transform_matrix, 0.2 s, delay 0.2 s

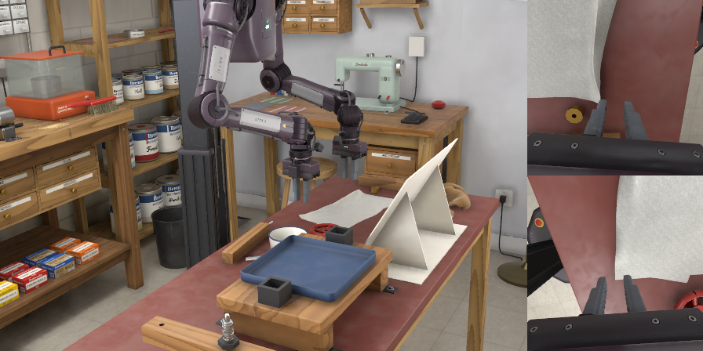R 241 -93 783, 0 0 -100, 92 -40 0, 24. L 355 155 782, 1 -1 -100, -92 40 -1, 24. Base. Camera 663 -2004 1476, -26 92 -30, 96 26 -4
right matrix: 0.402 0.915 0.003 0.241 0.915 -0.402 -0.001 -0.093 0.000 0.003 -1.000 0.783; gripper: 0.024
left matrix: -0.398 -0.917 0.008 0.355 -0.917 0.398 -0.006 0.155 0.002 -0.010 -1.000 0.782; gripper: 0.024
base: 0.000 0.000 0.000

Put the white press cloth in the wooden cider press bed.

right matrix: -0.058 0.998 0.002 0.335 0.998 0.058 0.003 -0.102 0.003 0.002 -1.000 0.797; gripper: 0.040
left matrix: 0.060 -0.998 0.001 0.332 -0.998 -0.060 0.000 0.124 0.000 -0.001 -1.000 0.796; gripper: 0.039
